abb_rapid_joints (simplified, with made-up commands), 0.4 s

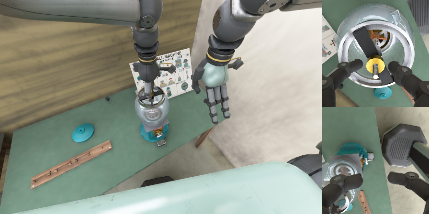R joints 147 45 -117 133 -74 38 -20, 380 -203 407, 1 0 -100, -97 -24 -1, 33, tips 0 -26 129, 23 98 133, 0 24 131, -23 100 132. L joints 124 3 -110 91 -72 34 160, 495 -33 351, -1 1 -100, -96 29 1, 37, tips 0 28 145, 23 -102 129, 0 -26 147, -23 -102 130. Torso joints 725. Base. Camera 126 -13 725, 59 -10 -80, -17 -99 0
T_ROB_R: MoveAbsJ [147.3,44.5,-117.4,132.6,-74.5,38.5,-19.9], v10, fine, tool0;
T_ROB_R: g_MoveTo 32.5;
T_ROB_R: Set_thumb [0.0,-26.1,128.6];
T_ROB_R: Set_index [23.0,98.3,133.0];
T_ROB_R: Set_middle [0.0,24.1,130.6];
T_ROB_R: Set_ring [-23.0,99.7,131.8];
T_ROB_L: MoveAbsJ [123.9,3.4,-109.9,91.5,-71.7,33.7,160.3], v10, fine, tool0;
T_ROB_L: g_MoveTo 37.0;
T_ROB_L: Set_thumb [0.0,28.4,144.9];
T_ROB_L: Set_index [23.0,-102.3,128.8];
T_ROB_L: Set_middle [0.0,-26.3,146.5];
T_ROB_L: Set_ring [-23.0,-102.0,129.6];
Set_torso [725.4];
Set_base [0.0,0.0,0.0];

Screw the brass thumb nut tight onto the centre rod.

T_ROB_R: g_MoveTo 32.4;
T_ROB_R: Set_thumb [0.0,-25.8,128.5];
T_ROB_R: Set_index [23.0,102.5,128.9];
T_ROB_R: Set_middle [0.0,24.3,130.5];
T_ROB_R: Set_ring [-23.0,104.0,127.6];
T_ROB_L: MoveAbsJ [124.1,3.0,-110.2,91.2,-71.5,34.1,157.7], v10, fine, tool0;
T_ROB_L: g_MoveTo 11.0;
T_ROB_L: Set_thumb [0.0,20.4,144.9];
T_ROB_L: Set_index [23.0,-102.0,128.9];
T_ROB_L: Set_middle [0.0,-18.1,146.5];
T_ROB_L: Set_ring [-23.0,-102.3,129.3];
Set_base [0.2,0.1,0.0];
